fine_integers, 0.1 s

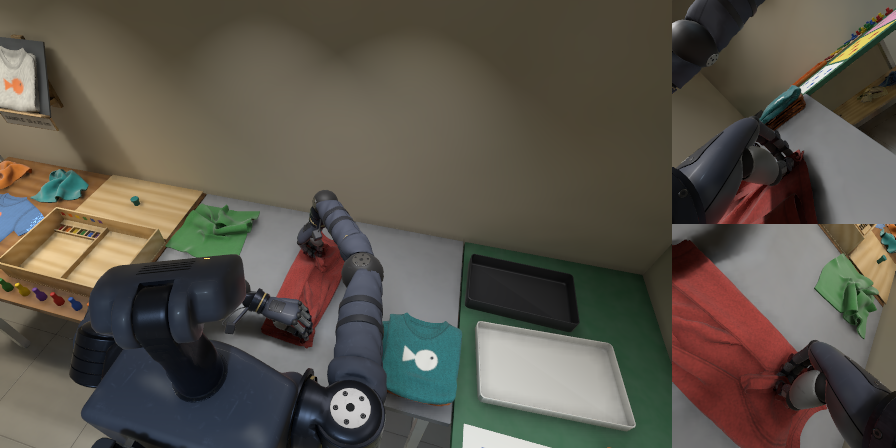R 630 23 43, 5 -34 -94, -13 93 -35, 0, tips 16 44 122, 21 57 125, 5 56 124, -13 52 122, -28 54 109. L 353 -22 28, -1 -50 -87, 3 87 -50, 0, tips 16 -42 123, 21 -57 126, 4 -54 125, -13 -49 122, -28 -51 109. Base. Camera -121 -270 1020, 66 20 -72, 27 -96 -2
63030,2314,4263,-2174,30609,-5460,0,1622,4445,12167,2111,5716,12532,459,5598,12449,-1272,5222,12170,-2808,5426,10903,35337,-2178,2778,-435,-30289,8091,0,1646,-4241,12294,2080,-5700,12586,422,-5423,12541,-1271,-4946,12194,-2792,-5091,10893,0,0,0

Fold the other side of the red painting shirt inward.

63050,2330,4295,-2168,30608,-5454,40,1669,5383,11768,2022,4848,12180,395,5298,12343,-1272,5283,12170,-2804,5524,10904,35345,-2151,2790,-441,-30283,8085,0,1698,-5532,11743,2041,-4608,12131,405,-4942,12324,-1271,-5090,12193,-2791,-5238,10943,17,0,0
